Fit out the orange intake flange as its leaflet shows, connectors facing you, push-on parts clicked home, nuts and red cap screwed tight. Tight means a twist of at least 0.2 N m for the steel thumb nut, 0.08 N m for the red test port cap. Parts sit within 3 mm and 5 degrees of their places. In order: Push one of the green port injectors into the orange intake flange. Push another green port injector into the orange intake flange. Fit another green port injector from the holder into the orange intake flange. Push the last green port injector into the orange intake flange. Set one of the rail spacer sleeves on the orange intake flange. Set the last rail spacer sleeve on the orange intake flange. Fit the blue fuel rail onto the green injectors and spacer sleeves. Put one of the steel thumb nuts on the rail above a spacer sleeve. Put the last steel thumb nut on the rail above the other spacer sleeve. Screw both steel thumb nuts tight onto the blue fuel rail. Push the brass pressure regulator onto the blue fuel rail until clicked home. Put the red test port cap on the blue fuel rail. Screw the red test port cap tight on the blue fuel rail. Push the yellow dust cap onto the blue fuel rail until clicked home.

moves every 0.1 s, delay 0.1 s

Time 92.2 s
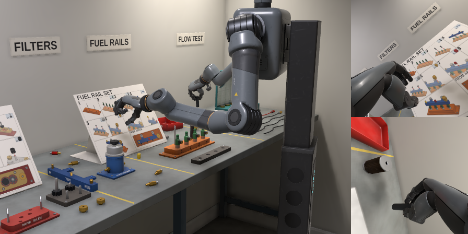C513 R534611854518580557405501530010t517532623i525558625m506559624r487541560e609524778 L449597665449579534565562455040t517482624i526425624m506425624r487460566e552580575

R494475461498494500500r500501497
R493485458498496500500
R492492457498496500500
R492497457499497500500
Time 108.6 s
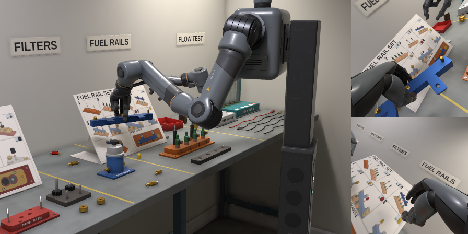C513 R480588738440579511422439515030t517523624i526571625m506570625r487540567e605547770 L448597664499600499546499411022t517471623i525432624m506433625r486457556e522577589

hold
hold
B499500499
B492500489
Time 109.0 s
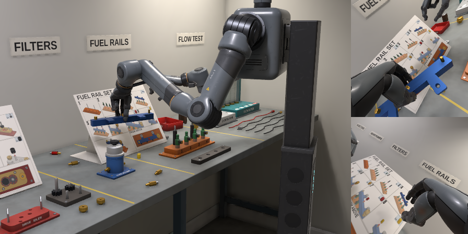C513 R480588738440579511422439515030t517523624i526571625m506570625r487540567e605547770 L448597665500600499545500411022t517471623i525432624m506433625r486457556e522577589

B479501472
R504498500 L504497500 B465501453
B456502442
R509496499 L508494500 B453503439
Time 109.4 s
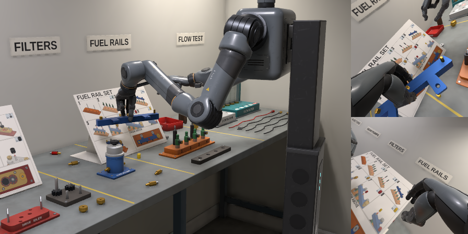C513 R492589743442580516423440521030t517523624i526571625m506570625r487540567e621547766 L456598672500600499539499408022t517471623i525432624m506433625r486457556e526577591

R505498499 B456503442
B464502454
Lt502476492 B477501473
R493502500 L494502500
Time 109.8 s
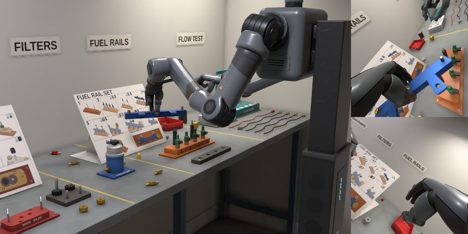C513 R531588749444579526429439534030t517523624i526571625m506570625r487540567e659547750 L482596686499600499522500402022t517471623i525432624m506433625r486457556e533577595

R494502501 L495501500
hold
R499501501
hold
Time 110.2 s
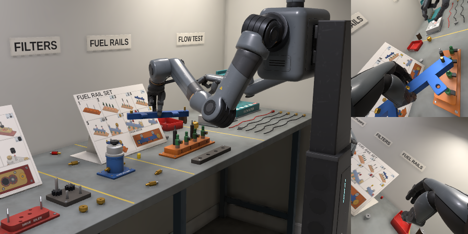C513 R532588749445579526429439535030t517523624i526571625m506570625r487540567e661547748 L482597686500600499521499402022t516472623i525433624m506433624r486457556e535577594

R503498498500500500500
L501498499
hold
hold
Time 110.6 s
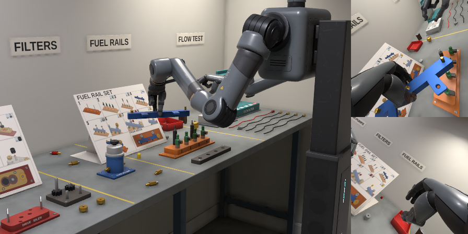C513 R533588749445579526429439535030t517523624i526571625m506570625r487540567e661547748 L483597686499600500521500402022t516472623i525433624m506433624r486457556e535577594

hold
L503498501500504500500
L506499502500508500500
L507500503500513500500t503476492m500515493
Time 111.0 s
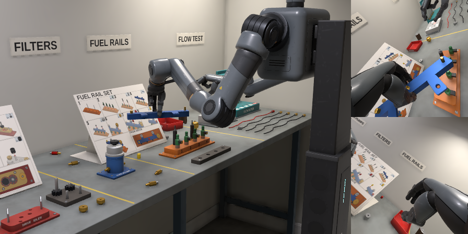C513 R532588749445580526428439535030t517523624i526571625m506570625r487540567e661547748 L483597687500600499519499402022t516472623i525433624m506433624r486457556e534577594

L508500505500516500500
L509500505500517500500
L509501505500518500500
L510500505500518500500
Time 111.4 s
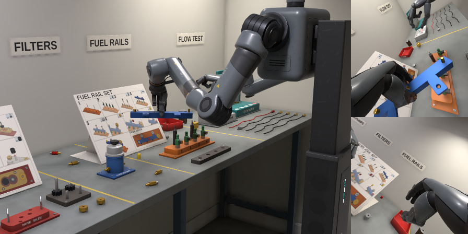C513 R532588749445580526428439535030t517523624i526571625m506570625r487540567e661547748 L486598689499600499496499400022t517472623i525433624m506434624r486457556e531575594

L510500505500518500500
L509500505500518500500
L509500505500518500500
L509501505500517500500
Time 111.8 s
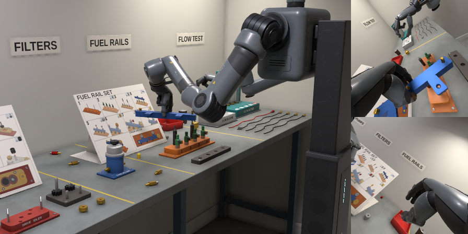C513 R532588749445580526429439535030t517523624i526571625m506570625r487540567e661547748 L491599691499600499469499405022t517472623i525433624m506434624r486457556e526573596

L509501505500517500500
L510500505500518500500
L510500506500518500500
L509501505500518500500
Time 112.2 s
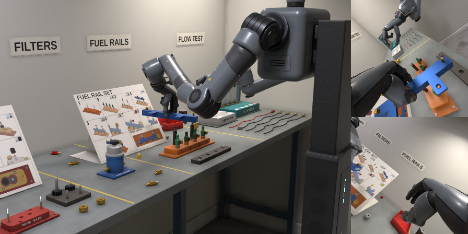C513 R532588749445580526428439535030t517523624i526571625m506570625r487540567e661547748 L494599693499600500445499417022t517472623i525433624m506434624r486457556e522570600

L509500505500518499500
L509500505500518500500
L509500506500518500500
L510500505500518500500
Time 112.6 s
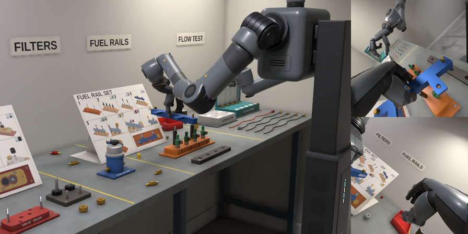C513 R532588749445580526428439535030t517523624i526571625m506570625r487540567e661547748 L498600695499600500424499435022t517472623i525433624m506434624r486457556e519567605

L510500505500517500500
L509501505500517500500
L509501505500518500500
L510500505500518500500
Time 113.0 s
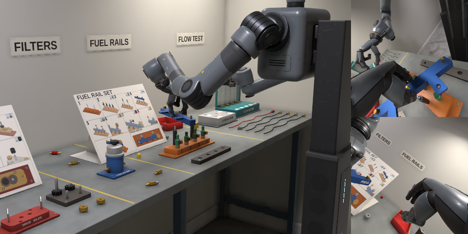C513 R532588749445580526429439535030t517523624i526571625m506570625r487540567e661547748 L502601697499600500409499458022t517472623i525433624m506434624r486457556e516564612

L509500506500518500500
L510500506500518500500e490487513
L510500505500518500500e487483511
L509500504500517500500e488482512
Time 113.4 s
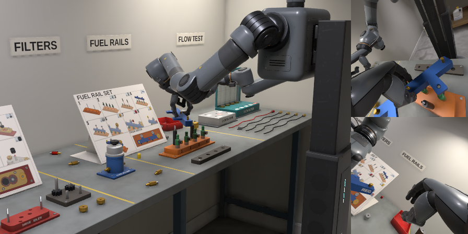C513 R532588749445580526428439535030t517523624i526571625m506570625r487540567e661547748 L507602700499600500401500488022t517472624i525433624m506434624r486457556e512558619

L509500505500517500500e491483514
L509501505500518500500e492484515
L510501505500518500500e493484516
L509500505500518500500e495484516
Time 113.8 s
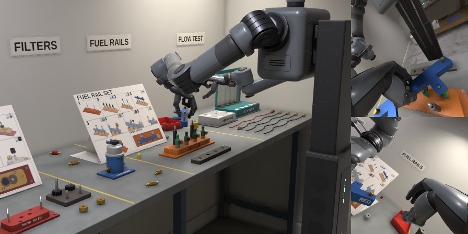C513 R532588749445580526428439535030t517523624i526571625m506570625r487540567e661547748 L510603702500600500401500512022t517472624i525433624m506434624r486457556e509553624

L509500506500518500500e496483517
L509502505500517500500e497484518
L509503504500517500500e499485517
L508507504500517500500e502488517
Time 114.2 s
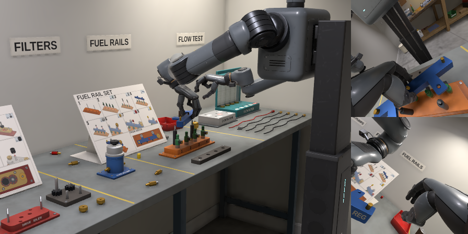C513 R532588749445580526429439535030t517523624i526571625m506570625r487540567e661547748 L514604704500600500408500538022t517472624i525433624m506434624r486457556e508546632

L505511503500516501500e505493516
L503510502500512501500
L502507500500508500500
L501504500500504500500
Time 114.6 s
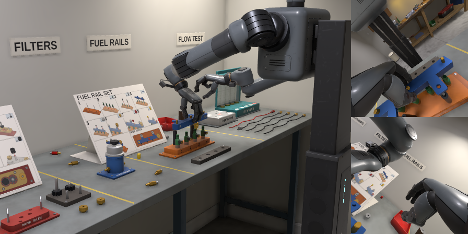C513 R532588749445580526429439535030t517523624i526571625m506570625r487540567e661547748 L516608705499600499419500558022t517472624i525433624m506434624r486457556e510542638

L500502500500502500500
hold
hold
hold
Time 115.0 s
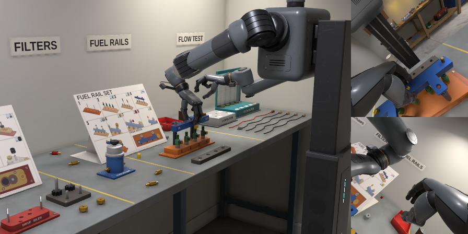C513 R532588749445580526428439535030t517523624i526571625m506570625r487540567e661547748 L517610705500600499421500562022t517472624i525433624m506434624r486457556e511543640

L500502499501501501500
L500507498501502502500
L500508499500502502500
L500507500
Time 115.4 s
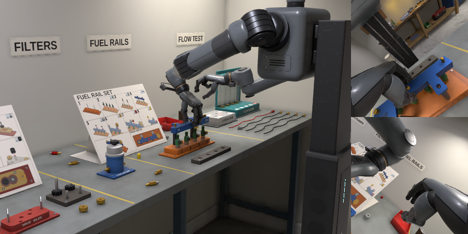C513 R532588749445580526428439535030t517523624i526571625m506570625r487540567e661547748 L516612705498600500423498563022t517472624i525433624m506434624r486457556e511543639

L500507500
L500508499
L500509500
L500508500
